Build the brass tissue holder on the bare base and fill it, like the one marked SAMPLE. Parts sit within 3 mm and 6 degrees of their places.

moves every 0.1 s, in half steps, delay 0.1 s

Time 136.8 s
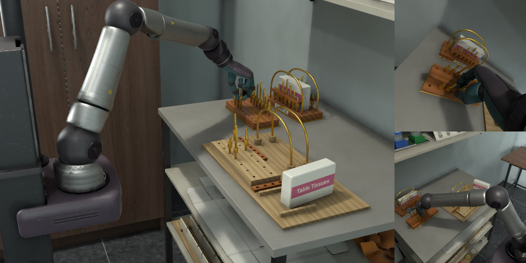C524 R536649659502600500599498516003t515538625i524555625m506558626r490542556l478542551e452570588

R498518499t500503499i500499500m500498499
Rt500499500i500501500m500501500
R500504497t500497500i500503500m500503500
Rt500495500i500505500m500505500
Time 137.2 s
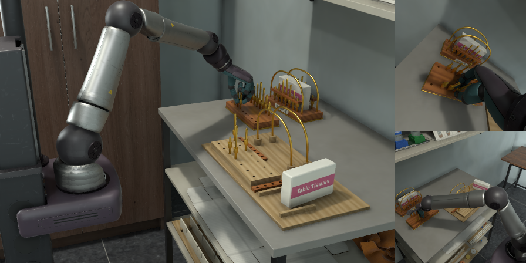C524 R536652659503600500599497516005t515537625i524556625m506559626r490542556l478542551e452571589

Rt500491500i500509500m500508500r500500503l500499501
Rt500494500i500507500m500504500r500499504l501498505
Ri500504500r500498507l500499504
Rm500498499r500499504l500499503
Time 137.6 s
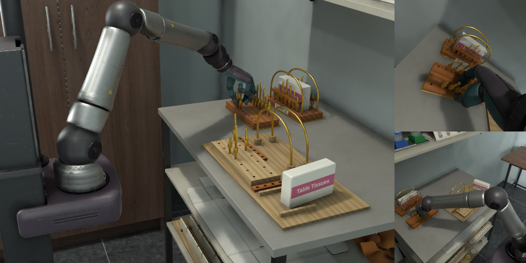C524 R536653659503600500599497516020t515529625i524564625m506566626r490542558l478540553e452571589

Rr500500503l500500502
R497486498t500501500r500500502
R497468498r500500502l500500502
R498432493r500500502
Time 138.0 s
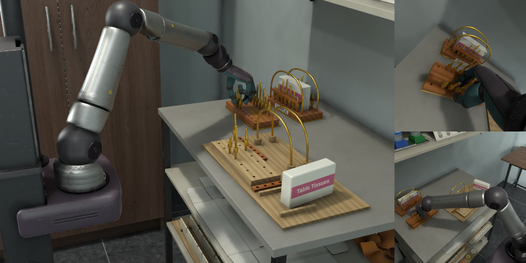C524 R536652659503600500599497516020t515529625i524565625m506564625r490541564l478540557e452570589

R498398486500498500500r500500502l500500502
R495380461500496500500
R491386427500492500500r500499501l501500501
R486414391499490502500
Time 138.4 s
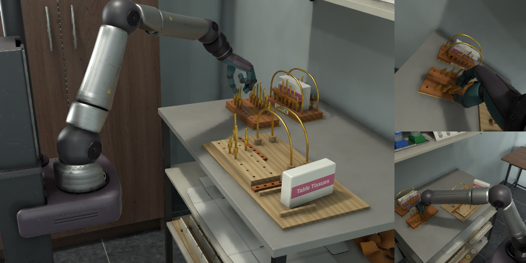C524 R536640657503600500599497517020t515530625i524565625m506564625r490541566l478540559e450568585

R483448365499488502500
R483474352499486502500l500499501
R481490346500486503500
R480496343500486503500
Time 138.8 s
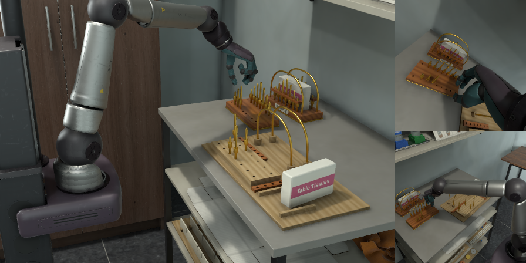C524 R534629639503600500597497523020t515530625i524565625m506564625r490540566l479539559e443560570

R482500341499486502500
R482500341499486502500
R480500343499484502500
R480500343500484500500
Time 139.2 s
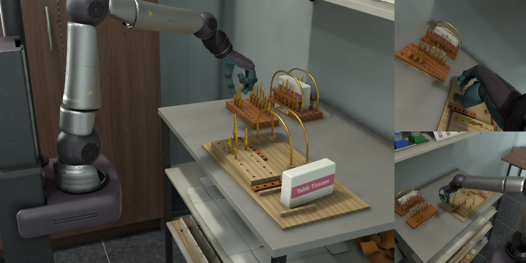C524 R531629615502600500595499530020t515530625i524565625m506564625r490540566l478539560e434556555

R480500343500484500500
R482500344499486502500
R483498342499486502500
R483498350499486502500
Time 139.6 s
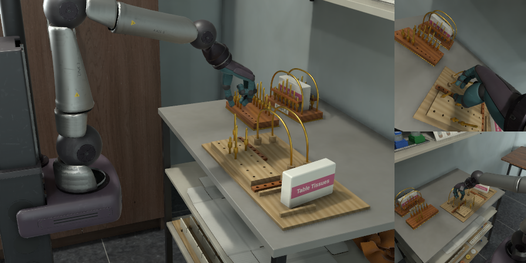C524 R529629590501600500593499538020t515530625i524565625m506564625r490540566l478539560e424555547

R483500362499486502500
R487500393500488500500
R491500430
R495500464
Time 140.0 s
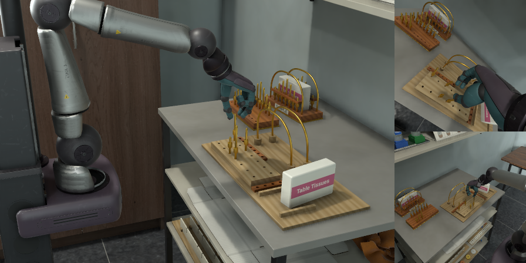C524 R526629569500600500590500544020t515530625i524565625m506564625r490540566l478539560e418555545

hold
hold
R500498497
hold
hold
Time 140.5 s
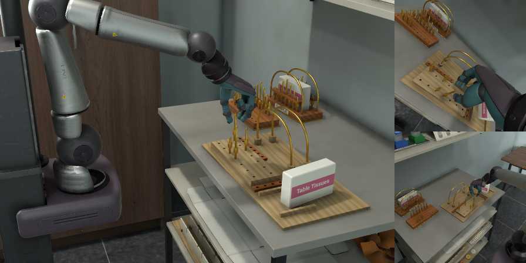C524 R526629564501600500589499546020t515530625i524565625m506564625r490540566l478539560e417555545

R498502499
R498518499499500502500
R500540500
R500576500
R501604498
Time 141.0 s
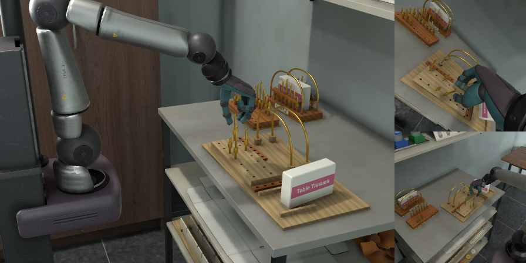C524 R526631564500600500589500546020t515530625i524565625m506564625r490540566l478539560e418555545

R500608497
R500594497t500506500i500495500m500496500
R498562496
R498536499t500506500i500495500m500496500
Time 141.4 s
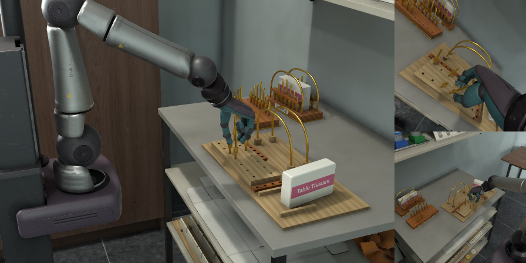C524 R526647564499600500589501546018t515531625i524564625m506563625r490540566l478539560e425555548

R498516499t500506500i500495500m500495500
Rt500505500i500495500
Rt500501499i500494500m500498500
Rt500505498i499498499m500499499l500500499
